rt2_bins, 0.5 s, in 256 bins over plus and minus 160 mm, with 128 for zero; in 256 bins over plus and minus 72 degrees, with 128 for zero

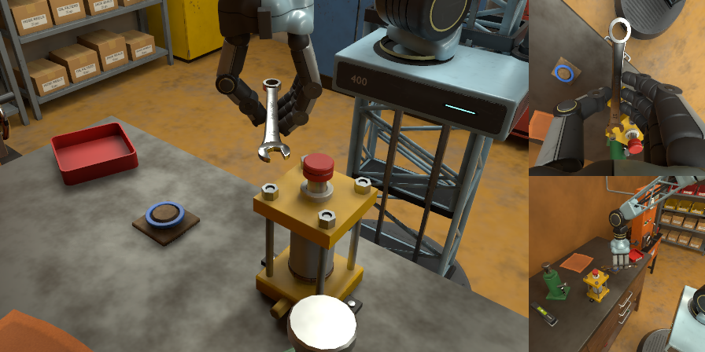R 538 -5 1089, -4 5 -100, -59 80 7, 12, tips 0 -20 175, 30 15 178, 0 16 177, -30 16 177. Base. Camera 1010 342 1398, -65 -49 -58, -61 79 0

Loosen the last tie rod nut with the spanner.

0 151 122 116 128 127 138 255 128 128 128 128 128 128 128 128 128 128 128 128 128 128 128
